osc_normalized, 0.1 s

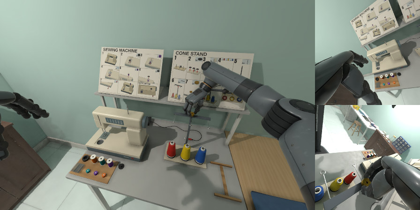R 658 -225 319, 0 0 -100, -26 97 0, 19, tips 16 30 123, 25 66 124, 6 66 124, -13 40 64. L 360 300 518, 5 -4 -100, -100 -7 -5, 96, tips 17 13 122, 29 -106 123, 6 -107 125, -18 -107 121. Base. Head -3 34. Camera 140 -4 728, 83 -5 -56, -5 -100 0

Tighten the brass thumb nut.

[0.002, 0.000, 0.000, -0.003, -0.006, -0.276, 0.91, 0.004, 0.006, -0.001, 0.000, -0.007, -0.002, 0.000, 0.000, 0.000, 0.000, 0.000, 0.000, 0.000, 0.000, 0.000, 0.000, 0.000, 0.000, -1.00, 0.000, 0.000, 0.000, 0.000, 0.000, 0.000, 0.000, 0.000, 0.000, 0.000, 0.000, 0.000, 0.000, 0.000, 0.000, 0.000, 0.000]
